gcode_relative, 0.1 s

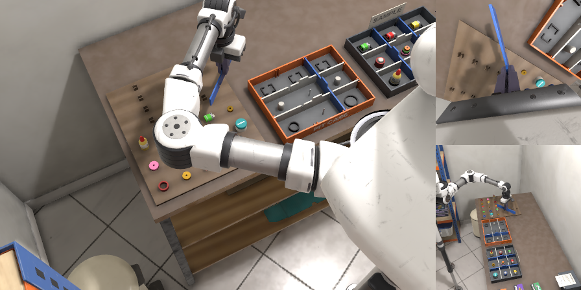R 754 -74 100, 0 0 -100, -87 -49 0, 3. Base. Camera 122 418 1085, 41 -29 -87, -65 -76 -5

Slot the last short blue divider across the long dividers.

G91 G1 X-14.4 Y-10.8 Z0.3 A0.3 B0.0 C4.0 S0.0
